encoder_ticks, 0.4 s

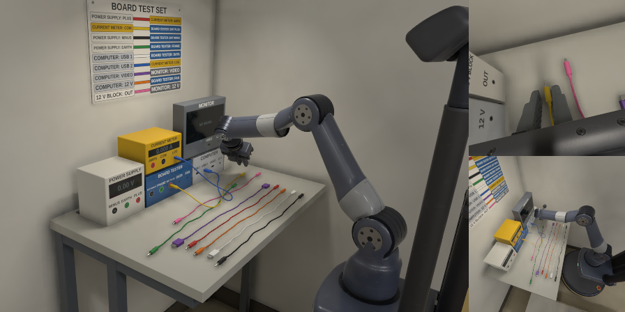R joints 10 46 58 -43 69 88, 627 -242 63, 6 -66 -75, -100 -10 0, 17. Torso joints 275. Base. Camera -85 1008 569, 49 -81 -32, -85 -53 6
2158,2573,2712,1553,2834,3055,17,275,0,0,2048

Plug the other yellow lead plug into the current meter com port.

2162,2602,2701,1548,2825,3070,17,275,0,0,2048
